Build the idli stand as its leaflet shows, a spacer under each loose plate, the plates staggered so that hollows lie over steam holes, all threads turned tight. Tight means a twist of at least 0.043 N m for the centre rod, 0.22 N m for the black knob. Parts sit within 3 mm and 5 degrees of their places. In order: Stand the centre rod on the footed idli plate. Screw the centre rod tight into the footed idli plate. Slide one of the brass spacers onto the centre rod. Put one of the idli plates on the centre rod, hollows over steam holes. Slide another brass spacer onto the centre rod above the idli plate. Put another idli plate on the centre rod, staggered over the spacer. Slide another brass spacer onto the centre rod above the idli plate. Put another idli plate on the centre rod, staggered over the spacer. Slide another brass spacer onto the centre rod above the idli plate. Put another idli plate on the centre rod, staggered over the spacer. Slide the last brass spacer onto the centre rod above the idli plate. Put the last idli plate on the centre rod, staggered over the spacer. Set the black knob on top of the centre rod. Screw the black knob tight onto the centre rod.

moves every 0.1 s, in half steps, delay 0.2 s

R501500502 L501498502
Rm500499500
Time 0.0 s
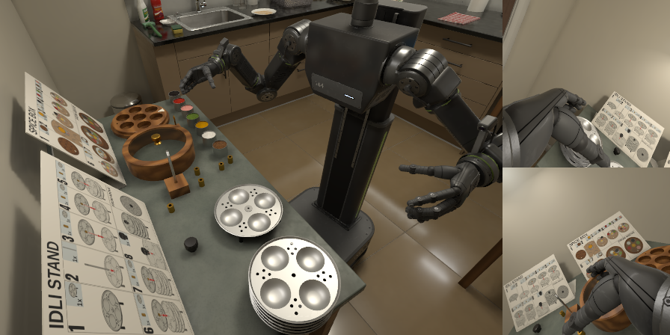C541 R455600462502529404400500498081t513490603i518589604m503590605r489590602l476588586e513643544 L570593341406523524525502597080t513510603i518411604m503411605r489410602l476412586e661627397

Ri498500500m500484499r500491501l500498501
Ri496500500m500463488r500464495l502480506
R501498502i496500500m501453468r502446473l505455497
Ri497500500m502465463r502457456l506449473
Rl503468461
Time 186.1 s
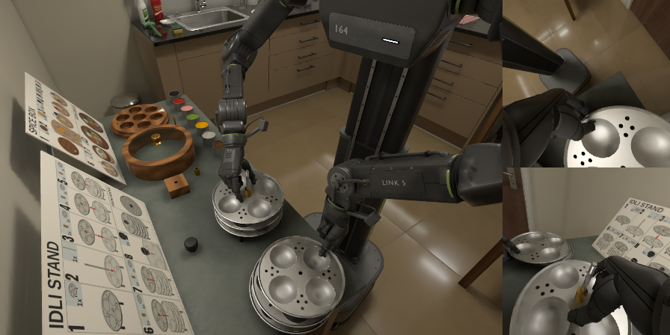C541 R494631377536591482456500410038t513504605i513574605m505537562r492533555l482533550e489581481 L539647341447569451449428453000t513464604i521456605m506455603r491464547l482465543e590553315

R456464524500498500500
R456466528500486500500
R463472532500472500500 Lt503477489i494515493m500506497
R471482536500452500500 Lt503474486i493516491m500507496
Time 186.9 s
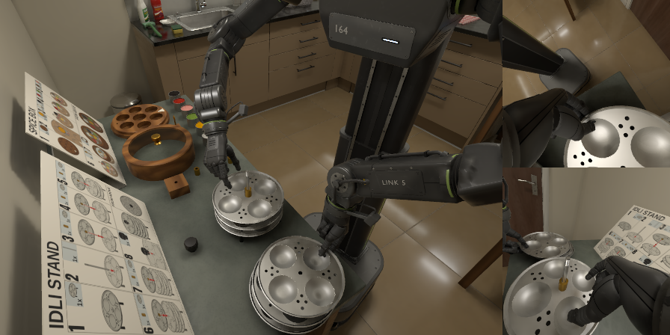C541 R485625385539592491476501403038t513504605i513574605m505537562r492533555l482533550e479569484 L539647341447569451449428453000t513465604i521456605m505455603r491464547l482465543e590553315

R491502555499414498500 Lt504481491i496515493m503504498
R494506555499414498500
R495510557499414498500 Lt503478489i494516492m500506497
R498512559499414498500e480492456 Lt503475486i493517491m499507496
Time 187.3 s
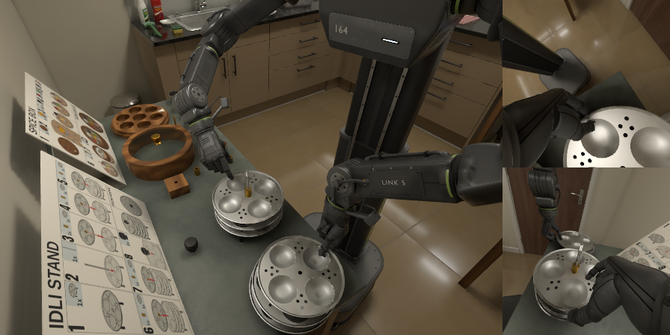C541 R482625393539592509519501402038t513504605i513574605m505537562r492533555l482533550e476565481 L539647341447569451449428453000t513465604i521456605m505455603r491464547l482465543e590553315

R499514561499414498500e472478454 L503500501t504472484i492519490m499509495
R500516563502414499500e466466451 Lt504475487i494518491m499507497
R499518564502414499500e466462448 Lt504481491i496515492m499504498
R500520566503414501500e468460447
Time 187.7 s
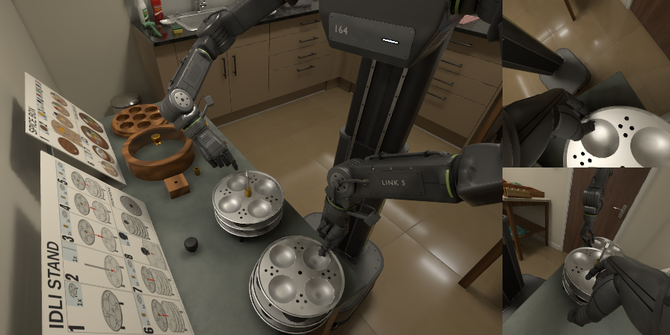C541 R481627403532592524561500421038t513504605i513574605m505537562r492533555l482533550e473564476 L539647341447569451449428453000t513464603i520456605m506455603r491464547l482465543e590553315

R500522566501414502500e467452445 Li496515493
R502524566501416502500e470450446 Lm500505498
R501526564501420502500e474454448
R500524558503430501500e482466455 Lt504481492
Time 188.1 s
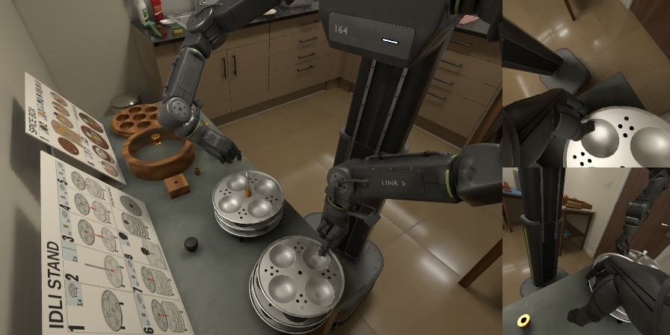C541 R481631413518592536590500457038t513504605i513574605m505537562r492533555l482533550e468558468 L539647341447569451449428453000t513465604i519455605m505455603r491464547l482465543e590553315

R499524552503442501500e488476461
R500524547502456499500e491482470
R501528541502470499500e496486477
R500532539500482500500e497492483
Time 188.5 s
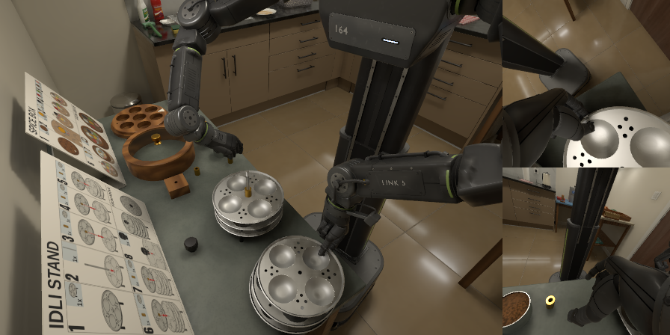C541 R480635423502592540600500495038t513504605i513574605m505537562r492533555l482533550e464552462 L539647341447569451449428453000t512465604i518455605m505455603r491464547l482465543e590553315

R500536535e499500482
R500528523
hold
R501504506
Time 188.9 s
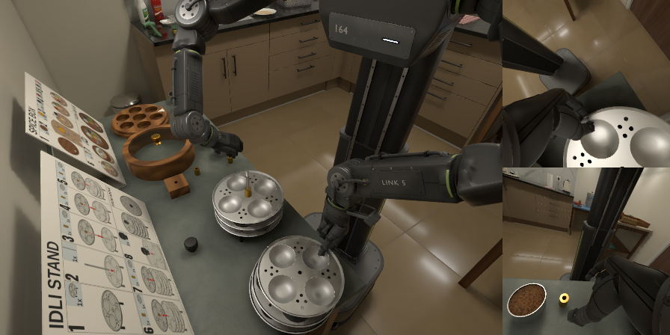C541 R479640429497592540600500508038t513504605i513574605m505537562r492533555l482533550e464550459 L539647341447569451449428453000t512465604i518456605m505455603r491464547l482465543e590553315

hold
hold
hold
hold
hold
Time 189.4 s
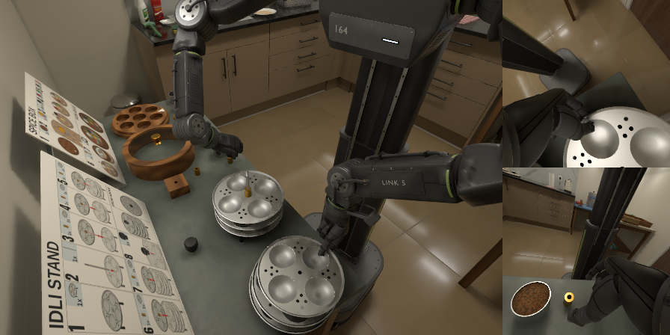C541 R479642431497592540600500509038t513504605i513574605m505537562r492533555l482533550e464550459 L539647341447569451449428453000t512465604i518456605m505455603r491465547l482465543e590553315

hold
Lt505481491r500503501
hold
Lr500503502
Lr500502502
Lr500502501
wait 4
R501514506t500504500i500494500 L503498501496500505500
R501528513 L503498501490502511500
R500538519t500504500i500494500 L504496502485500518500
R501542521501500502500t500503500i500495500 L504494502482500520500
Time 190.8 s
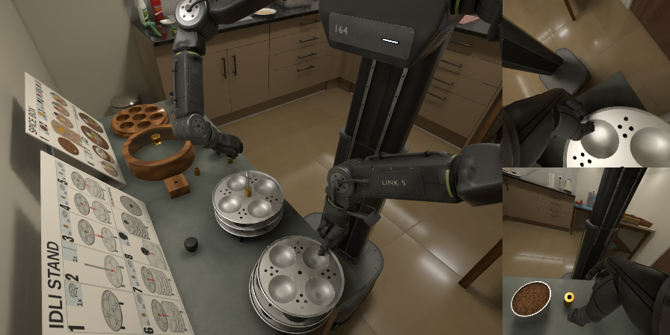C541 R479642431497592540600500509037t513505605i513573605m505537562r492533555l482533550e464550458 L539647341446569451449427454000t512465604i518455605m505455603r492468549l482465543e591554315

R501538518t500503500i500495500 L504490502479500524500
R502532515t500504500i500495500 L502488503479500524500
R500524512t500504500i500495500 L505486504481500523500
R501516509t500504500i500495500 L504480502482500520500
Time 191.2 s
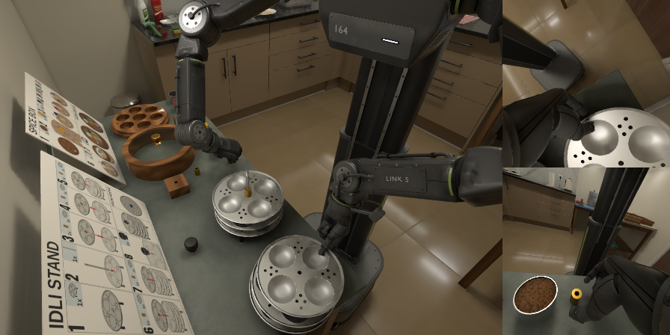C541 R479649433497591541600500509029t513509605i513565605m505537562r492533555l482533550e465554458 L539646341440558445457419461000t512465604i518456605m505455603r492468549l482465543e593556316

Rt500504500i500496500 L504474502484500516500
Rt500505500i500496500 L504466502488500514500
Rt500505500i500496500 L502460503490500511500
R501500502t500505500i500496500 L502456503493500509500
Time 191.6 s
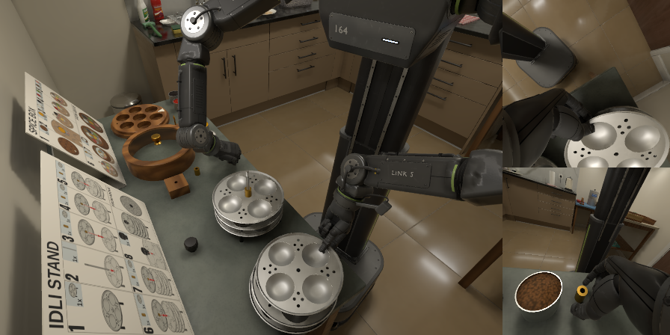C541 R479652435496591541600500509021t513514605i513559605m505537562r492533555l482533550e466556458 L539643341434546440466411469000t511466604i518457605m505455603r492468549l482465543e596559317

Rt500505500i500495500 L503452501
Rt500505500i500495500 L503452501
Rt500505500i500495500 L501464502
Rt499505500i500495500 L501478502498500501500
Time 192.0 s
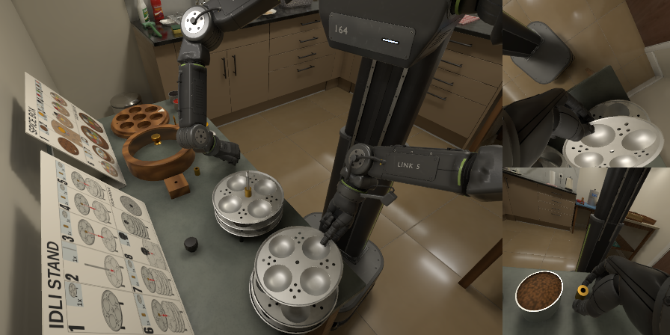C541 R479652435496591541600500509013t513520605i513555605m505537562r492533555l482533550e466556458 L539636341432540438471408473000t511467604i518457605m505455603r492468549l482465543e598557315

Rt499505500i500495500
Rt500503499i500496499
Rt501508498i501492497m500500498r500501499l500500499
Rt501512496i502488495m500500497r500500497l501500498
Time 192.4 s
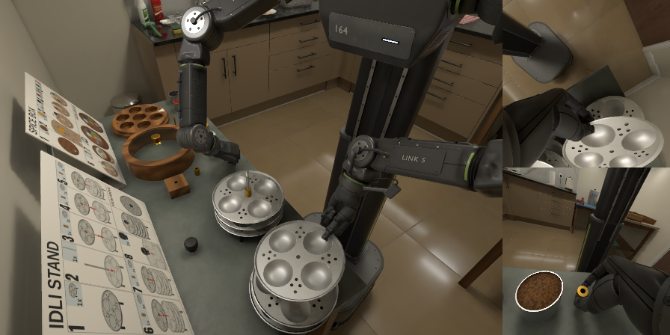C541 R479652435496591541600500509007t513524605i513551606m505537562r492533555l482533550e466556458 L539632341432540438471408473000t511467604i518457605m505455603r492468549l482465543e598555314

Rt501513496
Rt501514496i502488496m500500497r500500498l501500498
Rr500500498l501500498
Rm500500497r500500498
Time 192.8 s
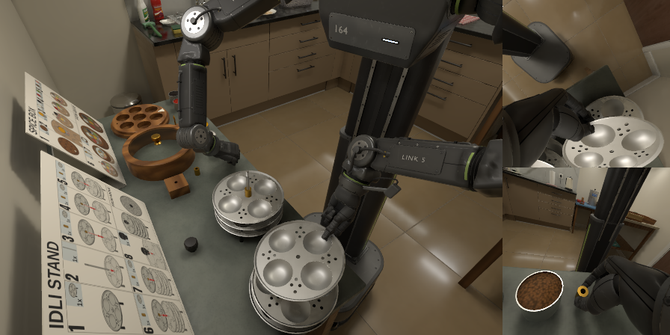C541 R479652435496591541600500509006t513524605i513549605m505537560r492534553l482533548e466556458 L539632341432540438471408473000t511467604i518457605m505455603r492468549l482465543e598555314

Rr500500498l500500498
hold
Rm500500498r500500498l500500498
hold
R503498501 L503496501
R503492501t502513496m500500498r500501499l500501499 L501478502e494486494
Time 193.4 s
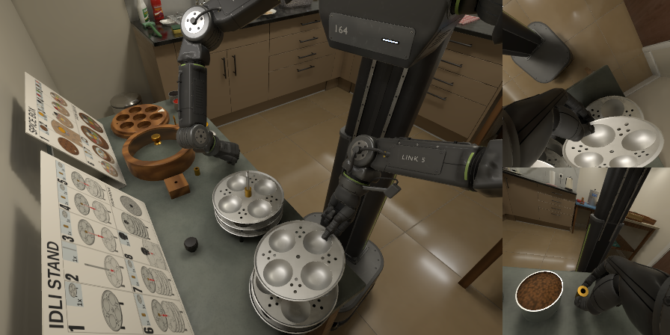C541 R479652435496591541600500509006t513525605i513550606m505537556r492533549l482533545e466556458 L539632341432540438471408473000t511467604i518457605m505455603r492468549l482465543e598555314

R503486501 L499454505499502503500
R501474502 L491424517500510504500
R501464502e488474507 L483404529501520506500
R501450502i502487495m500501499r500501499l500501499 L470400544502534508500
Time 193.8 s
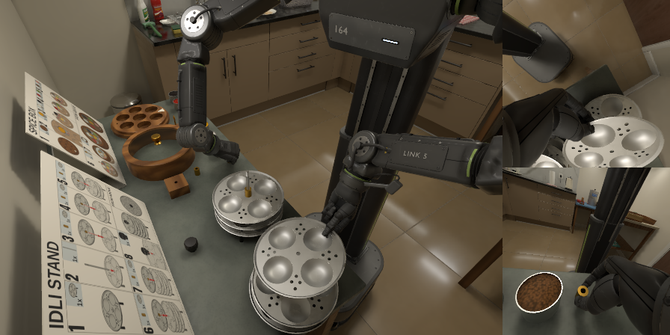C541 R479651435496591541600500509006t513525604i513550606m505537554r492534548l482534544e466556458 L539628342432539439471408473000t511467604i518457605m505455603r492468549l482465543e598553314

R503442501 L461406556503544510500
R499438498502506499500 L454422563506552510500
R498440492502514499500e487460517 L450438568506554510500
R494448490502526499500r499501499e489462516 L450454568506554510500
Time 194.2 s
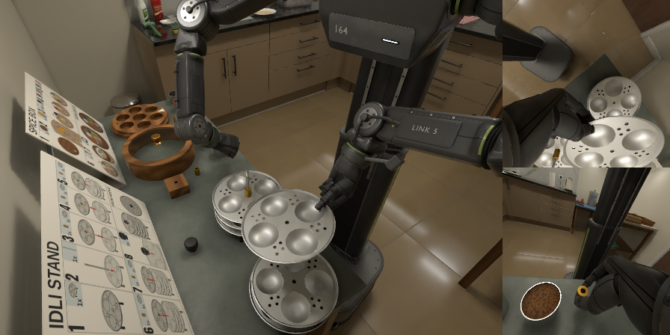C541 R479644435496591540600501509006t513525604i513550605m505538553r492535547l482535543e464551461 L533613349420538453470408477000t511467604i518457605m505455603r492468549l482465543e597546311

R495458487500536500500e490468515 L449468570507554512500
R493466488500542500500 L450482568507556512500
R493470488500544500500 L450494565507556512500
R493472488500546500500 L457506556506552510500
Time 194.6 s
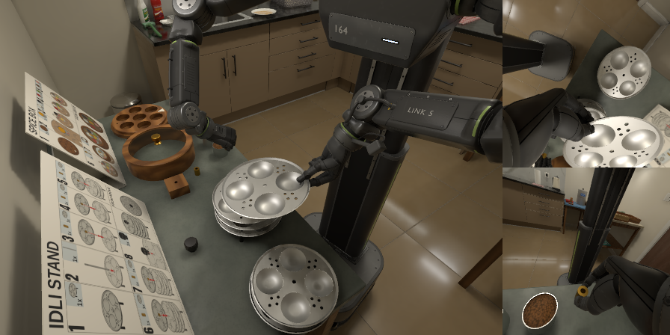C541 R478636433502591541600500495006t513525604i513549605m505538553r491536547l482535543e462545464 L524606360408535480469407482000t511467604i518457605m505455603r492468549l482465543e592540310

R495474487500546500500 L463518548506544510500
R495474487500546500500 L474528534504532507500
R495476487499546498500 L484536524503520505500
R495476487499544498500 L494538513502512503500
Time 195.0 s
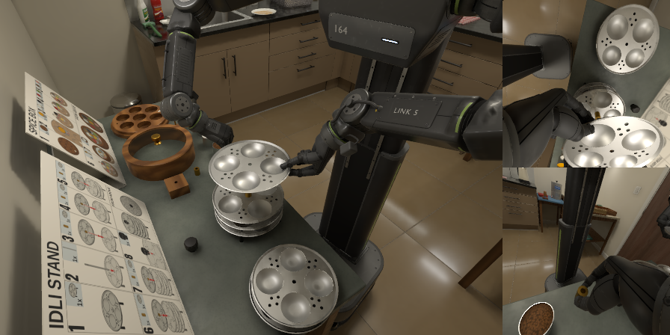C541 R477632431512591539595501470006t513525604i513549605m505538553r491536547l482535543e462542469 L517607370405530506469406488000t511467604i518457605m505455603r492468549l482465543e587538311

R495476487500544500500 L500534507
R495476487500544500500 L504522502
R493476485500546500500 L503512501
R495478487500546500500
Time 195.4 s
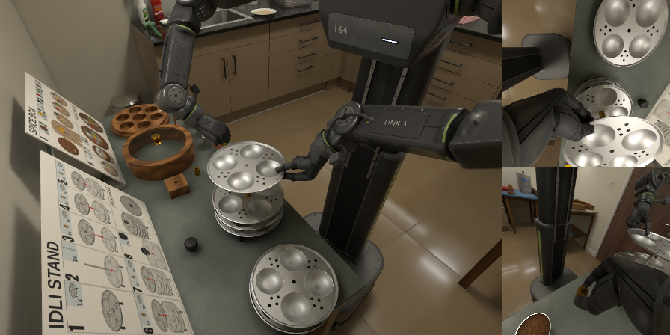C541 R476628429521591535585500448006t513525604i513549605m505538553r491536547l482535543e462541475 L515613372405529513470405489000t511467604i518457605m505455603r492468549l482465543e585542313

R493478488500546500500
R493478488500546500500
R495478487500546500500
R495478487500546500500
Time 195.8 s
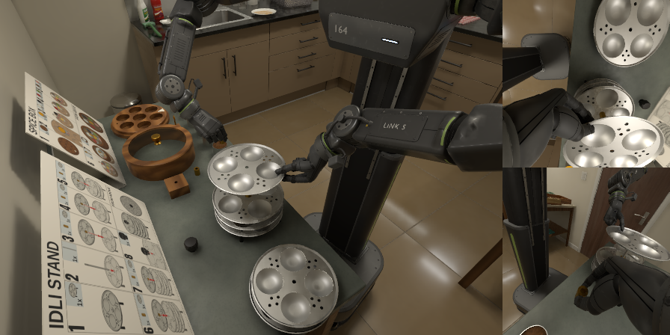C541 R475625426529591529570500428006t513525604i513549605m505538553r491536547l482535543e463539481 L515614372405529514470405489000t511467604i518457605m505455603r492468549l482465543e585543313

R495480487498546501500 L504498500
R495480487498546501500
R496480489500546500500
R496480489500544500500e509484527
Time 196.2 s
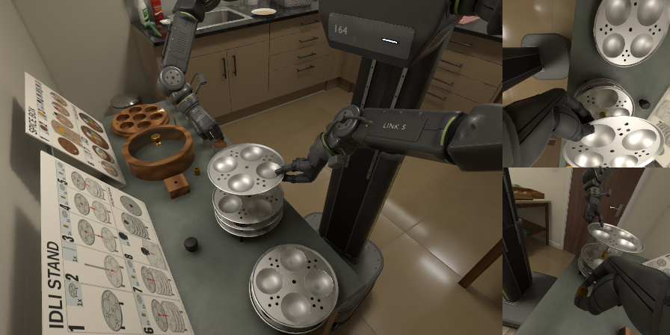C541 R474622424535591521549500413006t513525604i513549605m505538553r491536547l482535543e465537487 L515614372405529513470405489000t511467604i518457605m505455603r492468549l482465543e585543313

R497480488500544500500e509482527
R496480486500546500500
R497480488498546501500
R496482489498546501500
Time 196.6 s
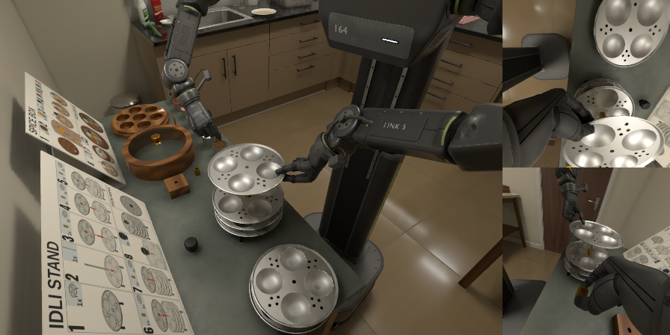C541 R473619422539591512527501404006t513525604i513549605m505538553r491536547l482535543e467534492 L515614372405529513470405489000t511467604i518457605m505455603r492468549l482465543e585543313

R496482489498546501500
R497482488500546500500
R497482488500546500500
R498482489500544500500
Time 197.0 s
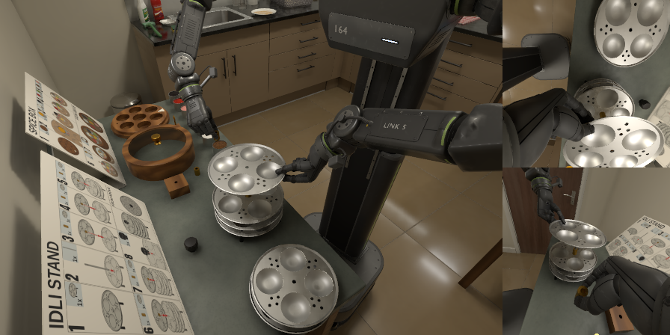C541 R471616419541591501501501400006t513525604i513549605m505538553r491536547l482535543e469532497 L515614372405529513470405489000t511467604i518457605m505455603r492468549l482465543e585543313

R498484489500544500500
R498484489498544501500
R499486491497544499500
R501484490497538499500
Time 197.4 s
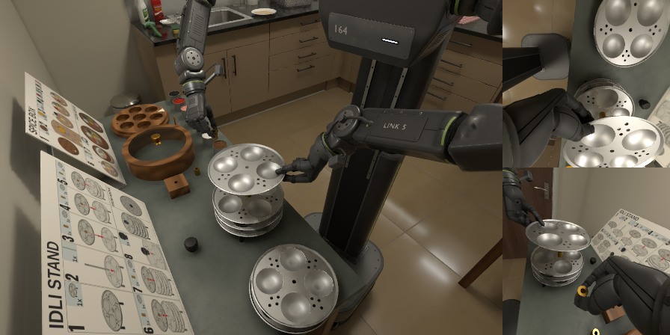C541 R470614417540591492477501403006t513525604i513549605m505538553r491536547l482535543e471530501 L515614372405529513470405489000t511467604i518457605m505455603r492468549l482465543e585543313

R501486490497530499500
hold
hold
R503496498
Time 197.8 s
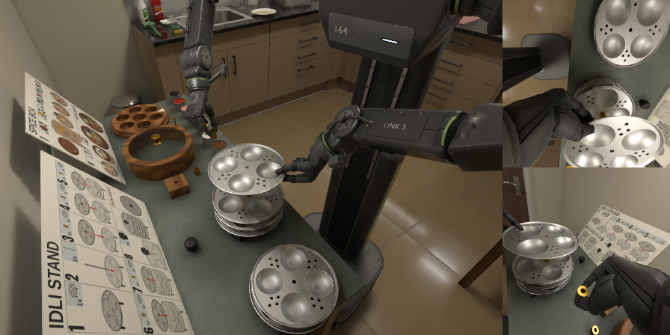C541 R470612416537591483458500409006t513525604i513549605m505538553r491536547l482535543e473529504 L515614372405529513470405489000t511467604i518457605m505455603r492468549l482465543e585543313

hold
hold
hold
hold
hold
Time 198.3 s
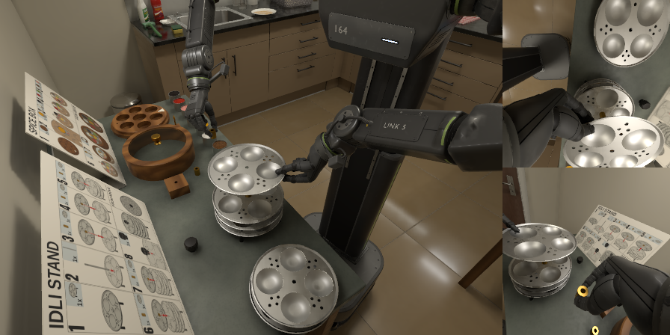C541 R470612415537591482456500410006t513525604i513549605m505538553r491536547l482535543e473529504 L515614372405529513470405489000t511467604i518457605m505455603r492468549l482465543e585543313

hold
hold
hold
R506498499t500513496 L503498498
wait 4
L502502499503500501500
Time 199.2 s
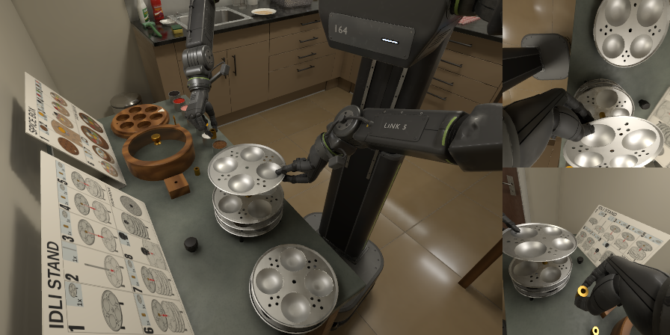C541 R470612415537591482456500410006t512525604i513549605m505538553r491536547l482535543e473529504 L515614372405529513470405489000t511467604i518457605m505455603r492468549l482465543e585542313

L500506500
L500508500
L503508501
L503508501
L503508501
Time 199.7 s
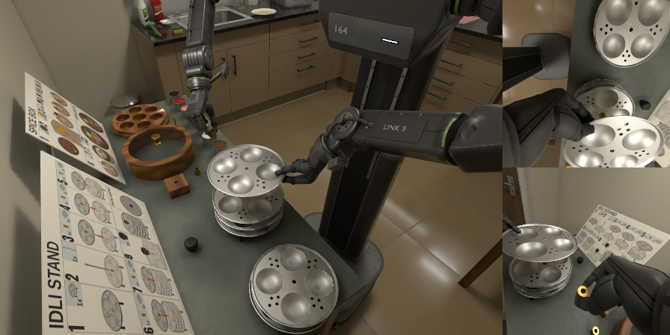C541 R470612415537591482456500410006t512525604i513549605m505538553r491536547l482535543e473529504 L515614372405529514470405488000t511467604i518457605m505455603r492468549l482465543e585543313

L503508501
L504508500
L504508500
L503508498
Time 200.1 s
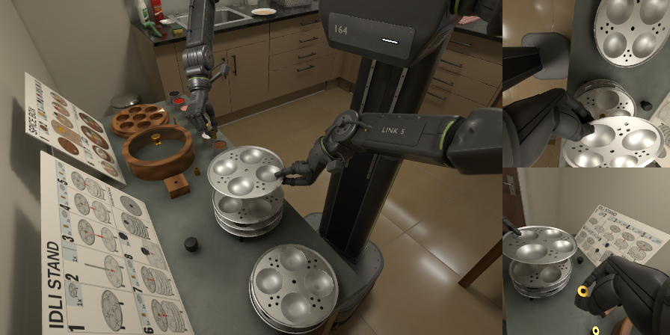C541 R470612415537591482456500410006t512525604i513549605m505538553r491536547l482535543e473529504 L515616372405529514470405488000t511467604i518457605m505455603r492468549l482465543e585544313

L503508498
Rt502513497 L504508500
hold
L503504501
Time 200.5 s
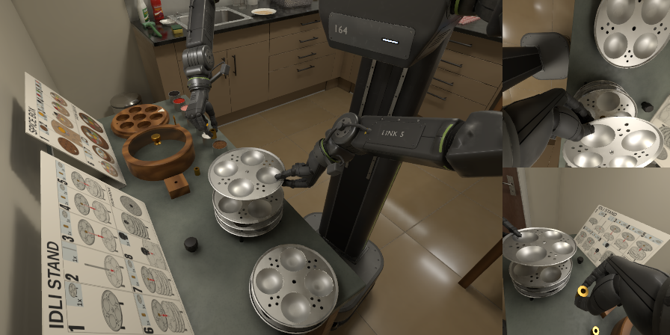C541 R470612415537591482456500410006t512525604i513549605m505538553r491536547l482535543e473529504 L515617372405529514470405488000t511467604i518457605m505455603r492468549l482465543e585545313

hold
hold
hold
hold
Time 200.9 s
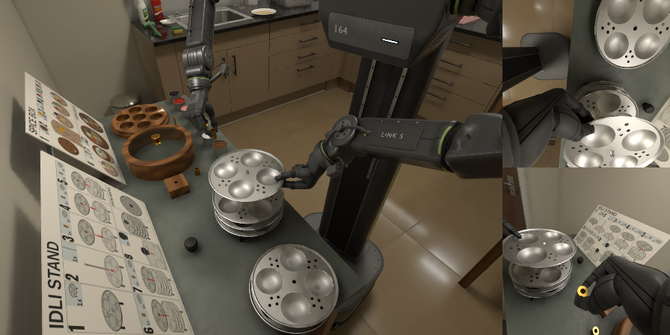C541 R470612415537591482456500410007t513524605i513549605m505538553r491536547l482535543e473529504 L515619372405529514470406488000t511467604i518457605m505455603r492468549l482465543e585546314

hold
L504506500
L504516500500500500500
L504528500
L503536501
L504540502
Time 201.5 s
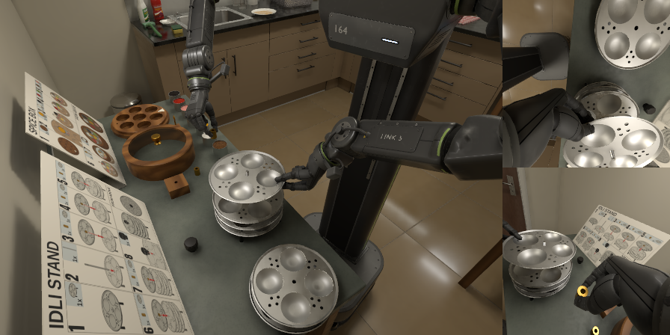C541 R470612415537591482456500410007t513524605i513549605m505538553r491536547l482535543e473529504 L515620372405529514470406488000t511467604i518457605m505455603r492468549l482465543e585546314

L503542501
L503538501
L503534501
L504526500
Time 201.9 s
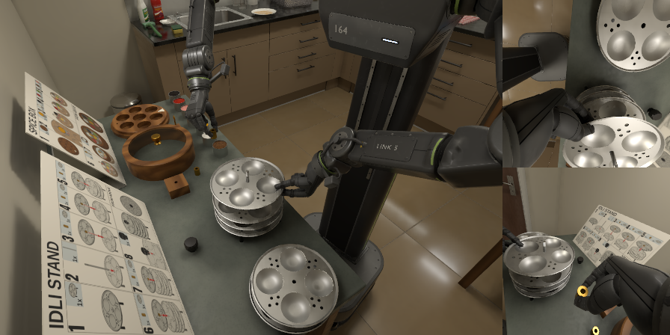C541 R470612415537591482456500410007t513524605i513549605m505538553r491536547l482535543e473529504 L515627372405529514469406488000t510467604i517457605m505454603r492468549l482465543e585551315

L504520500500500500500
hold
hold
hold
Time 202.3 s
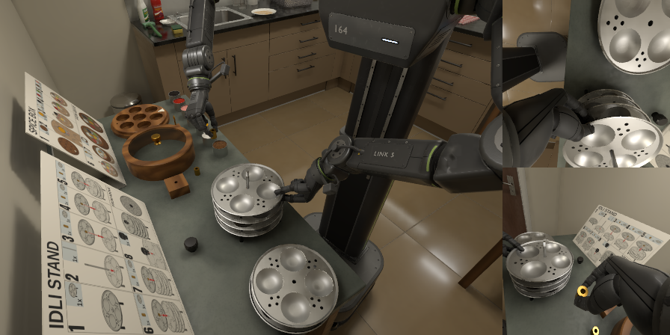C541 R470612415537591482456500410007t513524605i513549605m505538553r491536547l482535543e473529504 L515631372405529514469406488000t510467604i517457605m505454603r492469549l482465543e586554317

hold
hold
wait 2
R511480487 L503498501500500500500t503489496i499507497m500503499
R522462470 Lt501500500i500501500m500501500
